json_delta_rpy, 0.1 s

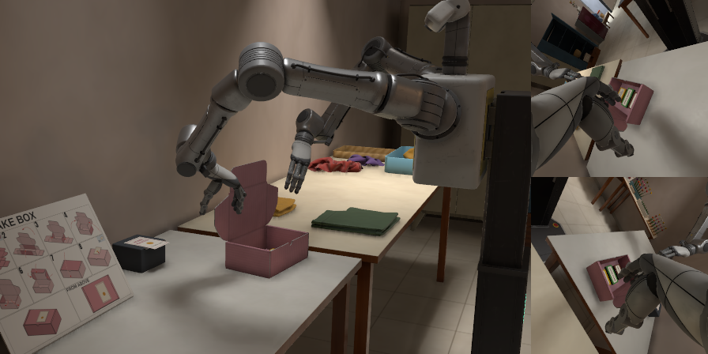R 569 -217 988, 27 9 -96, -35 94 -1, 90, tips 10 -2 134, 25 105 136, 7 104 135, -12 105 132. L 629 203 988, 24 -16 -96, 60 80 1, 89, tips 10 2 134, 24 -104 135, 7 -104 135, -12 -105 131. Base. Camera -173 1750 1429, 39 -90 -19, -92 -40 2

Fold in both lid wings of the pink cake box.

{"right": {"position": {"x": 11.5, "y": 16.0, "z": -2.0}}, "left": {"position": {"x": 6.2, "y": -17.7, "z": -2.5}}}
